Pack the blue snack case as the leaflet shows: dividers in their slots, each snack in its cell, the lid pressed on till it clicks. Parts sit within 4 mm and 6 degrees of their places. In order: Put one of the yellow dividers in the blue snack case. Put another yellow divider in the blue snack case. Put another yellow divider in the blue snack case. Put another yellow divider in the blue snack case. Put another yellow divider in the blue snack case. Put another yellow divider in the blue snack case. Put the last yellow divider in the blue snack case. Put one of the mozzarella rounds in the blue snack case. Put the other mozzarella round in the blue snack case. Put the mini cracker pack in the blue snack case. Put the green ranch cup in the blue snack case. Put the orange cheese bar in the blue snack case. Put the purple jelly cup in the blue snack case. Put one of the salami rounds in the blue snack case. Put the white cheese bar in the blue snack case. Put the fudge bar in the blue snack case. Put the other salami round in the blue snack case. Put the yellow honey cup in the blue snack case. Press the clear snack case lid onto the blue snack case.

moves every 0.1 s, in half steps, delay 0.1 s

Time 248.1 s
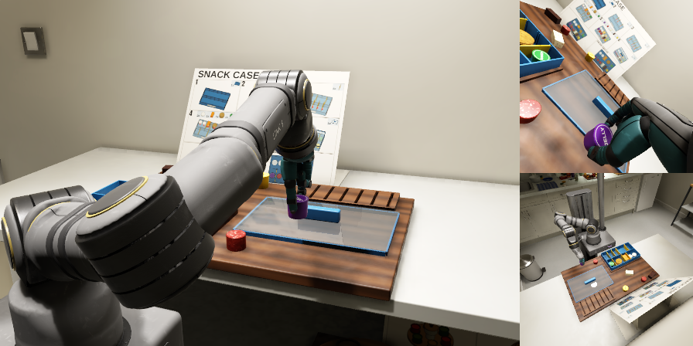C518 R510570442500600500536500593018t513517605i512559605m505538552e478539345

R373502549e491462511
R371502550e495458518
R373502549e499454528
R373500549e500448538
R373500549t500512497e503442547
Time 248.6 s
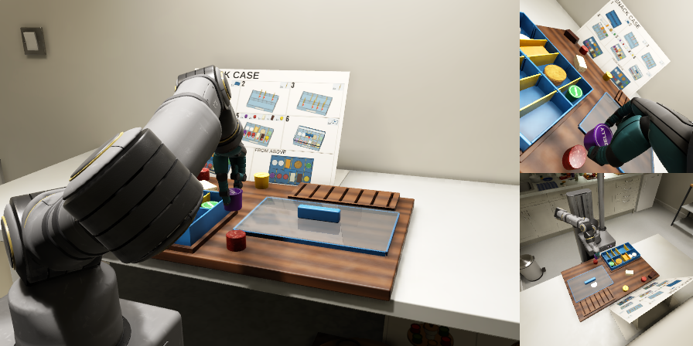C518 R483571452500600500536500593018t513517605i512559605m505538552e477530349

R373500549501500501500e501438557
R373500549
R374500550
R373500549
R373500549e492434602
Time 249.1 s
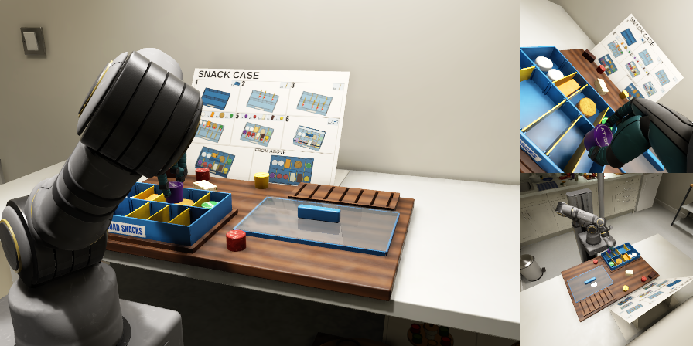C518 R459571461500600500536500593018t512518604i512559605m505538552e476518359

R371498550e497446616
R371498550e496456627
R376500549e481460628
R378502546e452456612
R391508542
